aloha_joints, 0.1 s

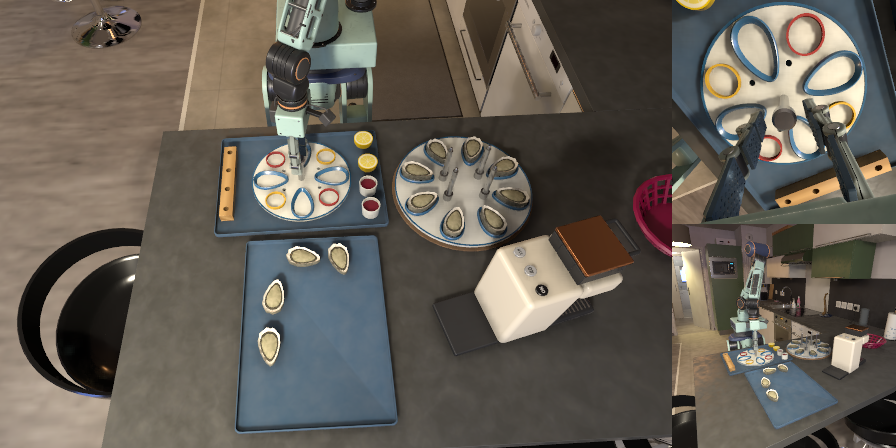R joints -30 28 -44 126 32 38 -115, 409 -51 90, 0 0 -100, 98 -19 0, 50. Torso joints 447. Base. Camera 1168 11 973, -54 2 -84, 5 100 -1
[-0.529, 0.484, -0.765, 2.195, 0.551, 0.655, -2.003, 0.36, 0.447, 0.000, 0.000, 0.000]

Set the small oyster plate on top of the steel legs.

[-0.523, 0.483, -0.762, 2.195, 0.554, 0.656, -2.009, 0.36, 0.447, 0.000, 0.000, 0.000]
